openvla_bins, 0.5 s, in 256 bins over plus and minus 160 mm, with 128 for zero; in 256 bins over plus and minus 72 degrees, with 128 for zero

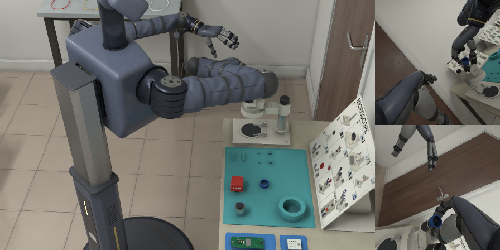R 200 -178 2034, 61 60 52, 55 -79 26, 25, tips 16 26 124, 22 66 125, 7 66 125, -10 43 56, -22 42 51. L 152 -306 2180, 59 76 26, -62 21 76, 96, tips 15 12 123, 21 -106 124, 4 -106 125, -13 -107 122, -28 -104 102. Base. Camera 2255, -3 -75 -66

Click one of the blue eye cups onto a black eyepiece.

126 122 124 129 128 127 25 127 128 128 128 128 128 128 128 128 128 128 128 128 128 128 128 128 128 128 128 128 255 128 128 128 128 128 128 128 128 128 128 128 128 128 128 128 128 128 128
